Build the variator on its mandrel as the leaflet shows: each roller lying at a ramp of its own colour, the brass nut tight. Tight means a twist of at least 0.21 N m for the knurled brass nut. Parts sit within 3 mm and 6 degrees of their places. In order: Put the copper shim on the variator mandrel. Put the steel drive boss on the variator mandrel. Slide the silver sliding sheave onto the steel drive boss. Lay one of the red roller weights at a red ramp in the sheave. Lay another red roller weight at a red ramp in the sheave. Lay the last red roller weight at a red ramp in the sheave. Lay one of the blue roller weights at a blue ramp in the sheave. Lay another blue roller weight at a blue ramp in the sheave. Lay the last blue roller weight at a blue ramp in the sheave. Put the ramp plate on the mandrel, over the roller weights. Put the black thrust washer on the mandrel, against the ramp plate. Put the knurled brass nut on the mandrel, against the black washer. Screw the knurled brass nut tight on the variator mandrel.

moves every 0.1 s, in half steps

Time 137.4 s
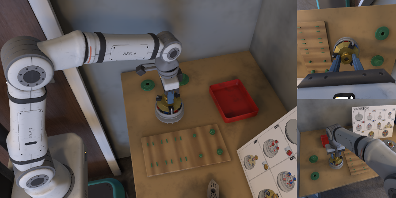C551 R498686397500600500477500597036e421599355

hold
hold
hold
R500498500500508500500
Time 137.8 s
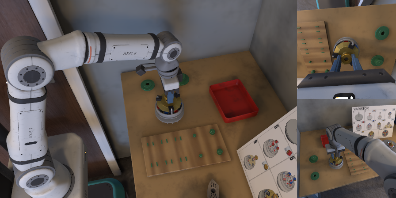C551 R498686397500600499478501598031e421599355

R500498500500548500500
R500498500500592500500
R500498500500614500500
R500498500500620500500
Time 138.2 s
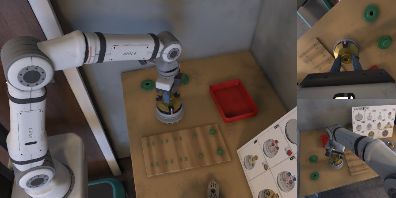C551 R498686397500600500544500590031e421599355

R500498500500620500500
R500500500500620500500
R500500500500620500500
R500500500500620500500
